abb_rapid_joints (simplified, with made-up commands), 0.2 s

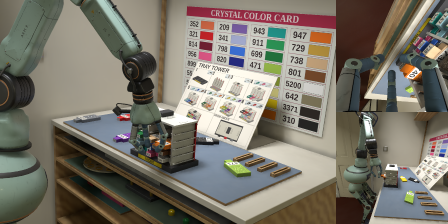R joints 53 13 122 25 36 -73, 271 -317 94, 18 0 -98, 98 1 18, 36, tips 0 -26 146, 23 13 146, -23 13 146. Torso joints 272. Base. Camera -471 -1240 527, 64 73 -26, 76 -65 5
MoveAbsJ [53.3,13.3,121.6,25.1,36.4,-73.0], v10, fine, tool0;
g_MoveTo 36.0;
Set_thumb [0.0,-25.6,146.1];
Set_index [22.8,12.7,146.1];
Set_middle [-23.0,12.6,146.3];
Set_torso [272.0];
Set_base [0.0,0.0,0.0];

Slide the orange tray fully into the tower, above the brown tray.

MoveAbsJ [53.4,13.3,121.6,25.0,36.4,-72.9], v10, fine, tool0;
g_MoveTo 36.3;
Set_thumb [0.0,-25.3,146.0];
Set_index [23.2,12.2,145.8];
Set_middle [-23.1,13.6,146.3];
